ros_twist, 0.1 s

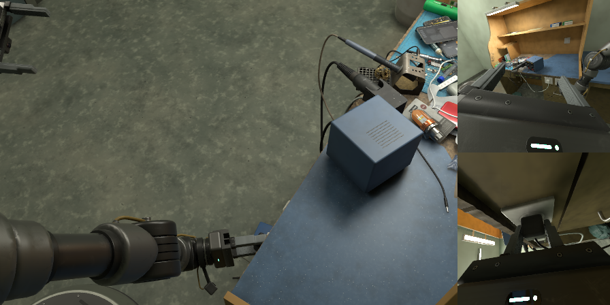R 499 -413 675, 64 -77 0, 0 0 -100, 42. L 474 72 1114, 42 -90 -7, -85 -37 -38, 110. Camera 140 -656 1654, 45 38 -81, 55 -83 -9

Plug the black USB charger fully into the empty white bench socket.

right_twist: {linear: {x: -0.002, y: -0.002, z: 0.000}, angular: {x: 0.00, y: 0.00, z: 0.00}}
right_gripper: {position: 0.073}
left_twist: {linear: {x: 0.000, y: -0.002, z: 0.000}, angular: {x: 0.00, y: 0.00, z: 0.00}}
left_gripper: {position: 0.110}
